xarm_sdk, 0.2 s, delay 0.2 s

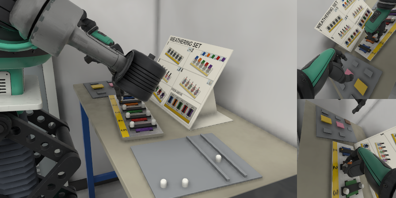R 369 181 49, 0 0 -100, 62 78 1, 1, tips 15 36 124, 15 61 125, 6 44 63, -10 43 56, -22 41 51. L 371 386 155, 0 0 -100, -86 50 0, 35, tips 15 -12 124, 15 -81 126, 7 -43 74, -10 -40 66, -21 -39 60. Base. Camera 65 -768 413, 39 85 -35, 91 -41 0
right.set_servo_cartesian([369.5, 180.6, 48.6, 179.7, 0.1, 141.4])
right.set_gripper_position(10)
right.move_thumb(15.2, 36.4, 123.9)
right.move_index(15.5, 60.7, 125.1)
right.move_middle(6.3, 44.5, 62.8)
right.move_ring(-10.4, 42.8, 55.9)
right.move_little(-22.0, 41.5, 50.7)
left.set_servo_cartesian([371.0, 385.8, 155.1, -179.9, 0.0, -120.3])
left.set_gripper_position(310)
left.move_thumb(14.9, -12.2, 124.3)
left.move_index(15.4, -81.2, 125.7)
left.move_middle(6.6, -43.3, 73.9)
left.move_ring(-9.8, -40.4, 65.8)
left.move_little(-21.4, -38.9, 59.6)
base.move(0.0, 0.0, 0.0)

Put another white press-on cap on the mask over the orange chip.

right.set_servo_cartesian([368.9, 181.2, 47.0, 179.7, 0.0, 141.4])
right.set_gripper_position(3)
right.move_thumb(17.1, 46.5, 120.8)
right.move_index(16.8, 51.2, 122.1)
right.move_middle(6.3, 45.5, 62.7)
right.move_ring(-10.6, 43.0, 55.7)
right.move_little(-21.5, 41.5, 50.5)
left.set_servo_cartesian([370.9, 385.7, 155.2, -179.9, 0.0, -120.3])
left.set_gripper_position(313)
left.move_thumb(15.1, -11.8, 124.3)
left.move_middle(6.6, -43.3, 74.0)
left.move_ring(-9.9, -39.9, 65.2)
left.move_little(-21.2, -38.9, 59.6)
base.move(-0.1, 0.0, 0.0)
